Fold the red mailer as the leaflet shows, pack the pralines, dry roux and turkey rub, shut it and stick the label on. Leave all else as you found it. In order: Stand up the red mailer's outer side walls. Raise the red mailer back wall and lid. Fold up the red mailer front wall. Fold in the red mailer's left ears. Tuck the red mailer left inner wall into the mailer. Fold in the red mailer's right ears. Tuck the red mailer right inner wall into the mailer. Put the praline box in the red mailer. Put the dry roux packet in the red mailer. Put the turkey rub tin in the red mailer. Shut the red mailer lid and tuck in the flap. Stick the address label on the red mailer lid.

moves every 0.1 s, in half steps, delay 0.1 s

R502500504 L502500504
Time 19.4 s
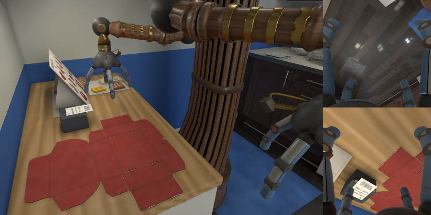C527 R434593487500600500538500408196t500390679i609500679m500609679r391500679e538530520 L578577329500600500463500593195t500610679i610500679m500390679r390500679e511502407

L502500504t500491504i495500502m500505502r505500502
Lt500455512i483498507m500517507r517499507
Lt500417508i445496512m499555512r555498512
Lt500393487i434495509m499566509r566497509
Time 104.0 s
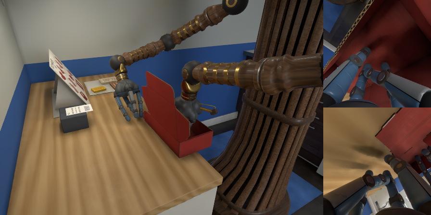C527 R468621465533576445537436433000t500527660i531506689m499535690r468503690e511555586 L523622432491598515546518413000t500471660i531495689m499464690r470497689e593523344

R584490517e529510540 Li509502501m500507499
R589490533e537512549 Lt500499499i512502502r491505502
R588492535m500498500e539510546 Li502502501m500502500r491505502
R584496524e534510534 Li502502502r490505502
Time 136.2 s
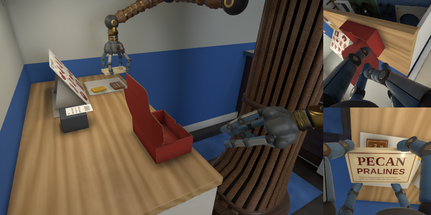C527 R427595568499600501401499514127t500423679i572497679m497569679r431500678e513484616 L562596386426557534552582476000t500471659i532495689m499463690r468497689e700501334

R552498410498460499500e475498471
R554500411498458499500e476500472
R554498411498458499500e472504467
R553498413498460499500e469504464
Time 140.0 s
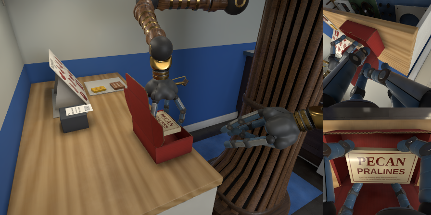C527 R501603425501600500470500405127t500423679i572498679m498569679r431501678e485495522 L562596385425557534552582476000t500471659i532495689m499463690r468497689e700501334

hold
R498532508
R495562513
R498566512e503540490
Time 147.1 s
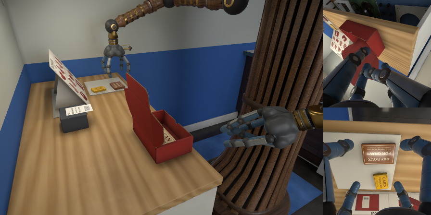C527 R424601575500600500474500403137t500421679i578500679m500578679r422500679e514492618 L561596386426557534552582476000t500472659i532495689m499463690r468497689e700501334

R501584498e475556471
R503586499500498500500
R502566501 Lt500499499
R502548501
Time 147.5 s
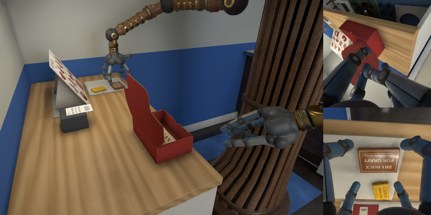C527 R423615575501600500475500403138t500421679i578500679m500578679r422500679e511501615 L561596386426557534552582476000t500471659i532495689m499463690r468497689e700501334

R503534499
R504518500
hold
Rr499501501
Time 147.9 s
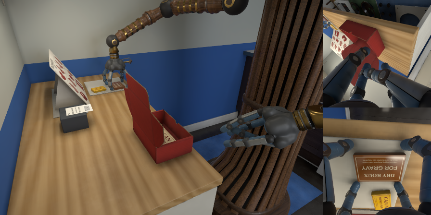C527 R423623575500600500475500403138t500421679i578500679m500579679r422499678e511506614 L562596386426557534552582476000t500471659i532495689m499463690r468497689e700501334

Rt500504500i496500500m500496500r505500501
Rt500509500i490500500m500490500r510500500
R503504499t500511500i488500500m500488500r512500500
Rt500511500i488500500m500488500r512500500
Rt500511500i488500500m500488500r512500500
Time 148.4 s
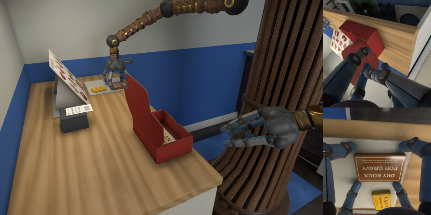C527 R423623575500600500475500403121t500430679i572500679m500570679r428500679e511506614 L562596386426557534552582476000t500471659i532495689m499463690r468497689e700501334

Rt500512500i488500500m500488500r512500500
Rt500501500i499500500m500499500r502500500
Rt500506499i491500499m501491499r509499499
Rt500512497i483501497m501482496r518499497
Rt500516496i477501495m501476495r524499495
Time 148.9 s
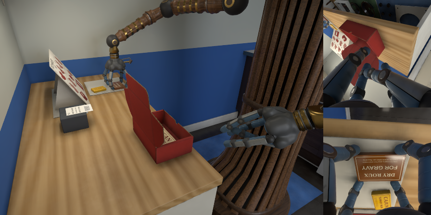C527 R423623575500600500475500403108t500437679i564500679m499564679r434500679e511506614 L562596386426557534552582476000t500471659i532495689m499463690r468497689e700501334

hold
Ri481505496m504480496r522496496
Rt500515497i486508497m505480496r517491497
Ri486510497m506479496r516489497
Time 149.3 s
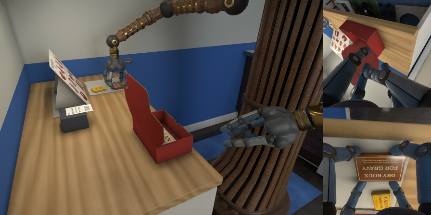C527 R423623575500600500476500403102t500440679i557496678m497561678r440505678e511506614 L562596386426557534552582476000t500471659i532495689m499463690r468497689e700501334

Rr516488497
R504492500
R504460500t500514497i486512497m507480496r516486497e488474489
R503430499m508480495r517486496e490456493
R506420492e496458498
R515426476i486513497m510480495r517485496e494462494
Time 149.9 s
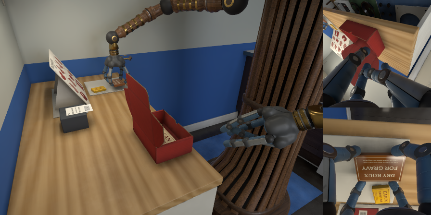C527 R423615575500600500475500403102t500439679i557496678m496561678r440504678e511500616 L561596386426557534552582476000t500471659i532495689m499463690r468497689e700501334

R528432451e490456488
R537434429i486514496m511480495r517484495e485452481
R547454414e483468477
R548464410i486515496m512480495r517484496e478476473
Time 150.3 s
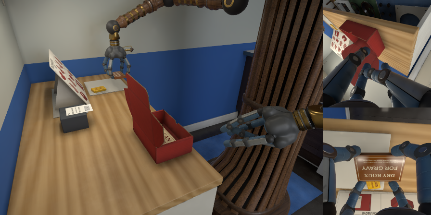C527 R429600565500600500475500403102t500439679i557497678m496561678r440504678e513489617 L562596386426557534552582476000t500471659i532495689m499463690r468497689e700501334

R548480412e474486468
R548494412e469498464
R550498413498502499500i486515496m513480495e469496461
R553498413
